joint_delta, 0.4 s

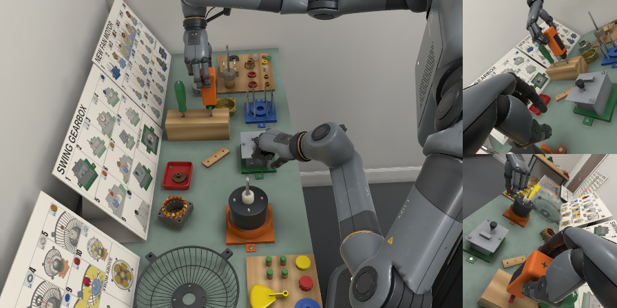R joints 61 30 -28 45 87 -97 -81, 657 -194 205, -7 2 -100, -16 99 3, 37, tips 23 19 124, 26 72 125, 6 74 125, -14 43 56. L joints 19 53 -71 131 -21 -59 76, 431 34 150, 29 -12 -95, -88 34 -32, 9, tips 17 -29 124, 25 -64 125, 6 -44 75, -13 -40 67. Torso joints 771. Base. Camera 275 794 933, 22 -68 -70, -96 -26 -6

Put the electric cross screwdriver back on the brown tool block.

R501495498489497505491486t501534489i499483495m500482494r500500500 L500500500500499501500499t500500500i500500500m500500500r500500499 B500500500
